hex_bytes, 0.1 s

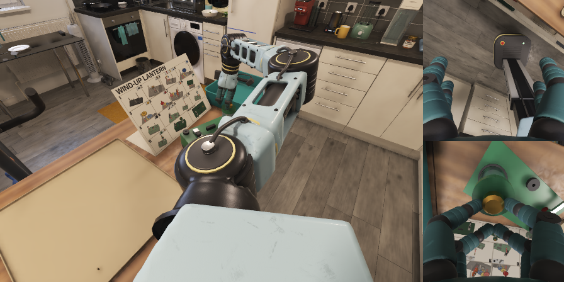R 53 439 675, -9 100 3, -33 -1 -94, 24, tips 17 -20 131, 19 20 131, -19 7 126, -19 -7 126. L -303 279 -276, 0 100 0, 12 0 99, 112, tips 19 66 131, 19 -66 131, -19 -66 131, -19 66 131. Base. Head -83 44. Camera 623, 0 70 72, 100 0 0

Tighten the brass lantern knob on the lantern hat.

800800800800800800B4D8067D880280082780180084C8168007BB8168067FC802800800800000800800800800800800800800800800800800800800800800800
